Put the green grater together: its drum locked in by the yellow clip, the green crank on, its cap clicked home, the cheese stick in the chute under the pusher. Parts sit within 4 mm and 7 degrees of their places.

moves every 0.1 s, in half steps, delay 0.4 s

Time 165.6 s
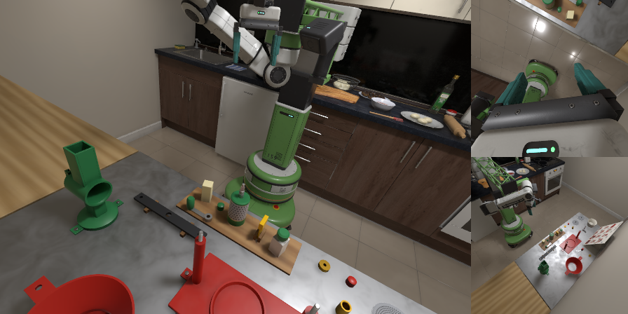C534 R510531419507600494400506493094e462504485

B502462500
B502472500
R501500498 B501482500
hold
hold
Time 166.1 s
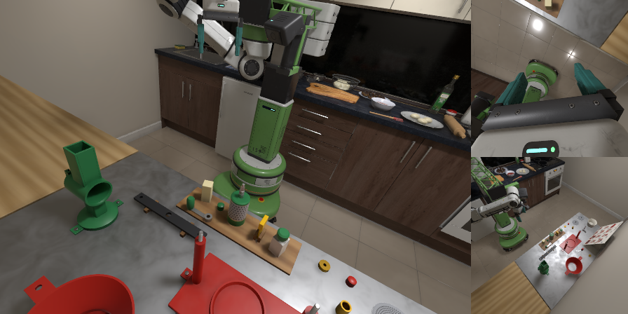C534 R489531431507600494400506493094e443504497

hold
hold
hold
hold
B500500500 E508501
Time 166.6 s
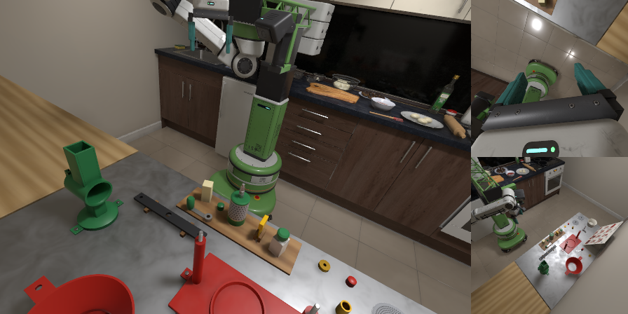C534 R483531434507600494400506493094e435504501

E532504
E565508
E597513
E616515
E617515
E599513
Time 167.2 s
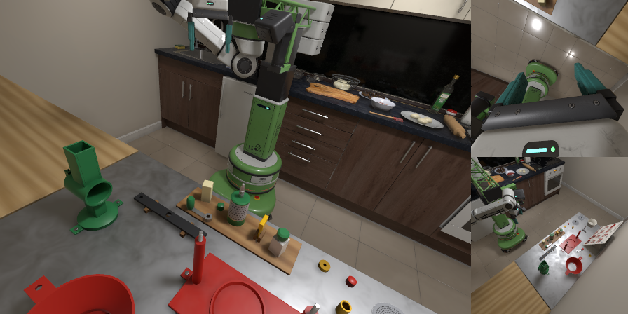C534 R483531434507600494400506493094e435504501

E567509
hold
hold
hold
hold
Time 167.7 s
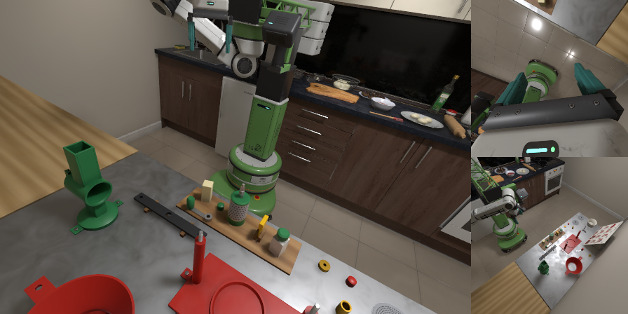C534 R483531434507600494400506493094e435504501

hold
hold
R501502498497500497500
R502506493494500493475
R505518482490500493500
R510534468485504490500
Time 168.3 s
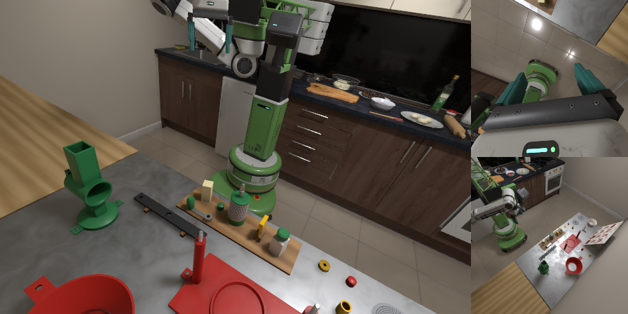C534 R483531434507600494400506493094e435504501

R516558448480508489500
R521578429478512490500
R528588421477516494500
R529590419479518498500
R532590422479520500500
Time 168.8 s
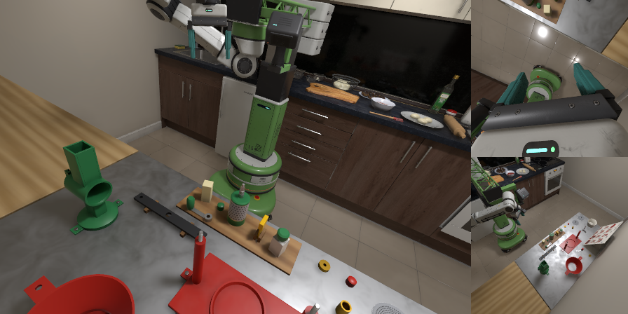C534 R485537429513598485401512494087e433508501

R534592424480520502500
R537590427478522504500
R542590430479522506500e522506425
R546590435477524508500e533502412
R551590438478526510500e543508396
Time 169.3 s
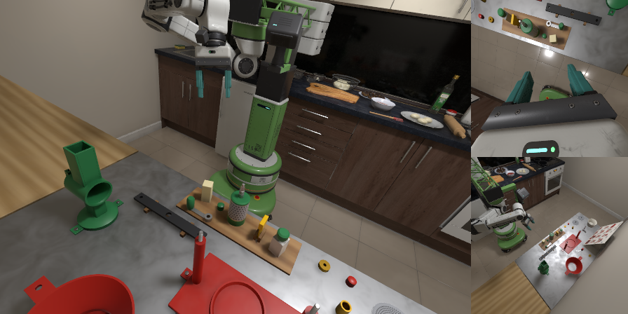C534 R491560408512593465401515507069e430517492

R556586442477526513500e550538382
R559586446475526515500e562550374
R563586451473528516500e584548370
R565584457472530518500
R564584461471530523500e630546372
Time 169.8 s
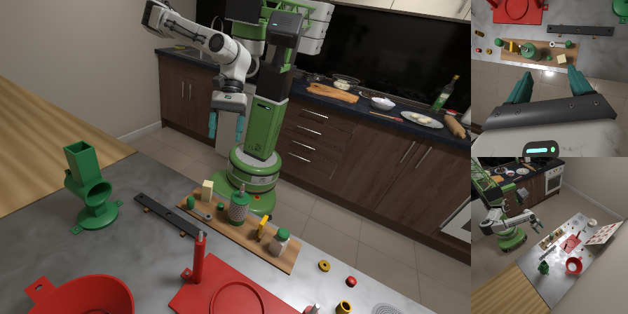C534 R503584391496585448404511525069e436519470

R560578464470530525500e644554384
R546564470469528523500e633560410
R529550477471524523500e617542437
R514532484478516517500e587520461
R505516488485510513500e556508478
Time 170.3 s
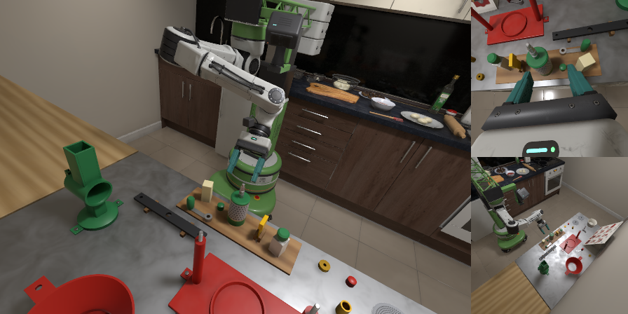C534 R518607379468569435411503546069e459532437

R495508491490508509500e538498487
R496510493492506509500e535498490
hold
R499498498
hold
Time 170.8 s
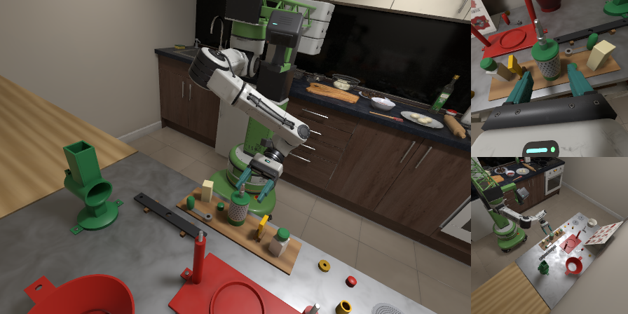C534 R523617374448549430420501560069e484541422

hold
hold
R496508495
R490516486
R481528476
R477534469
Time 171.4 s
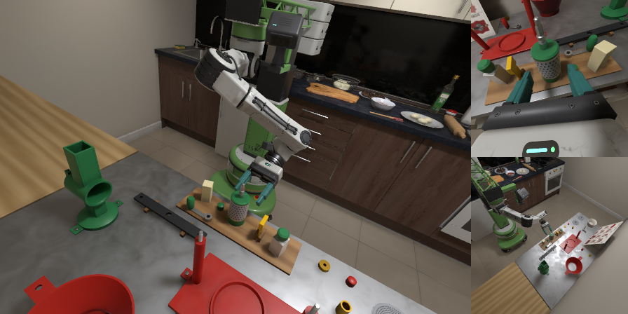C534 R523618373445545430421500561069e489541420

R476540467
R479536469
R483528476
R487520483
R491510492
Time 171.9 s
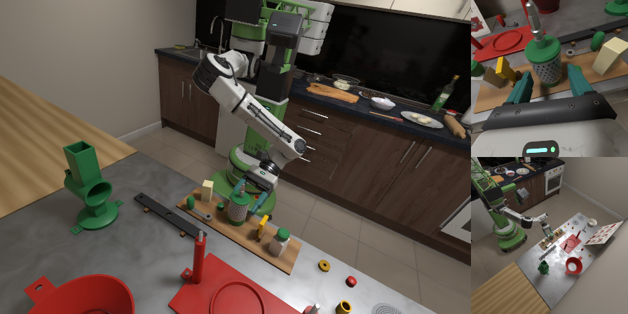C534 R519624367445545430421500561069e487544420

hold
hold
R500498500500500500460
R500498500500500500460
R500500500500500500460
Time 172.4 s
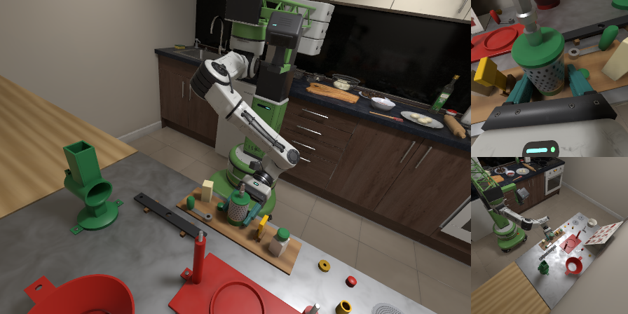C534 R515630363445545430421500561069e486549420

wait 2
R501498502500500500460
R501498502500500500460
R500498500500502500490
R500498500500502500490
R500500500500500500490
hold
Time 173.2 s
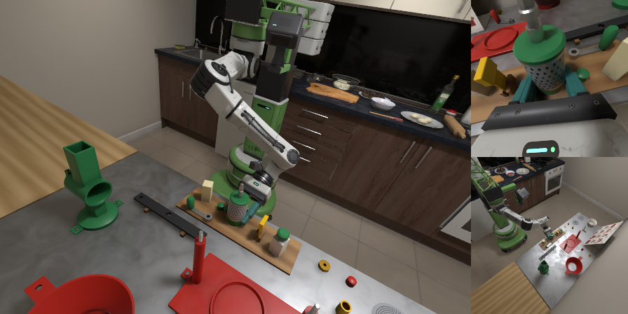C534 R515630363446546430421500561055e486549421

hold
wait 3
R500482500
R500466500
R500458500501502496500
R500462500502506491500
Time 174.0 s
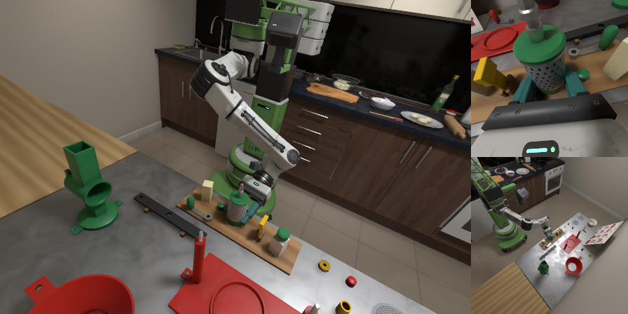C534 R515630362445546430421500561055e486549420

R500470500503506489500e487478506
R498478501504506486500e487482506
R493476498507510479500
R486466494508512471500
R471452487509514460500
